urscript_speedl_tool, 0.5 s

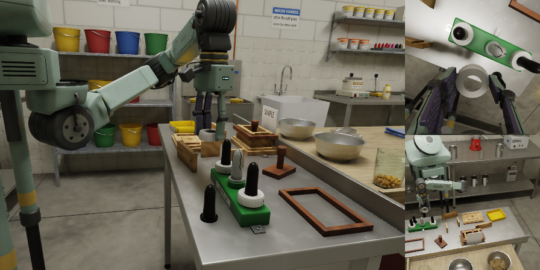R 26 148 602, 1 100 -1, 59 -1 -81, 52. Base. Camera 1193, 1 26 97, 100 -4 0

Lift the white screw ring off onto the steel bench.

speedl(in_tool([-0.014, -0.018, 0.175, 0.01, 0.00, 0.48]), a=5)
rq_move(163)
set_base([0.000, 0.000, 0.000])
